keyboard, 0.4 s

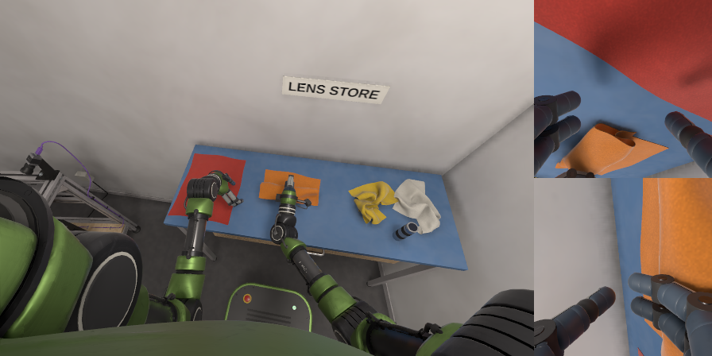R 94 796 463, 14 42 90, -7 91 -42, 11, tips 0 -15 145, 12 13 146, -12 13 146. L -128 814 422, 41 90 14, -33 0 95, 72, tips 0 45 146, 12 -44 147, -12 -44 146. Base. Camera 1710, 0 86 52, 100 0 0

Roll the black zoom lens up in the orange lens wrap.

R> z6 index 0 2 0 middle 0 2 0
